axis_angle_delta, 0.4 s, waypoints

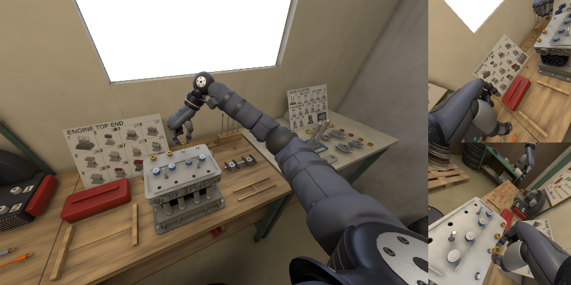R 567 -90 285, 0 0 -100, -7 100 0, 6, tips 16 31 124, 16 58 125, 7 46 63, -10 43 56, -22 42 51. L 470 373 350, -1 0 -100, -91 42 1, 43, tips 15 -7 125, 15 -87 126, 6 -43 74, -10 -40 66, -22 -39 60. Base. Head -23 39. Camera 129 -32 623, 72 -31 -63, -39 -92 0

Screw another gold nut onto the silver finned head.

right position: 0.0 0.5 -0.4; rotation: 0.94 -0.29 0.16 0.4; gripper: 0.0; thumb: 0.1 1.1 -0.3; index: 0.2 -1.1 -0.3; middle: 0.0 0.0 0.0; ring: 0.0 0.0 0.0; little: 0.1 0.0 0.0
left position: 0.0 -0.1 0.1; gripper: 4.2; thumb: 0.0 0.0 0.0; index: 0.0 0.0 0.0; middle: 0.0 0.0 -0.1; ring: 0.0 0.1 -0.1; little: 0.0 0.0 0.0
base: 0.0 0.0 0.0
head: 0.2 0.1
